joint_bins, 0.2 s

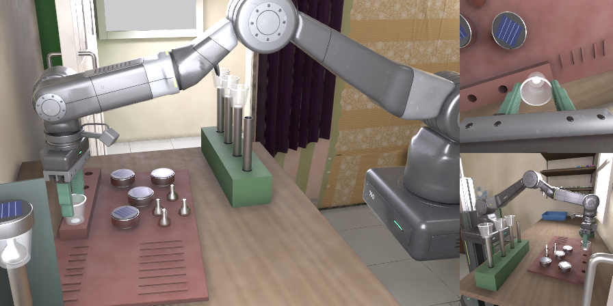R joints -3 74 29 0 77 15, 804 -28 73, 0 0 -100, 21 98 0, 48. Torso joints 455. Camera 628 818 527, -14 -91 -39, -99 14 1

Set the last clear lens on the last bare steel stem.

128 128 128 128 128 128 82 128
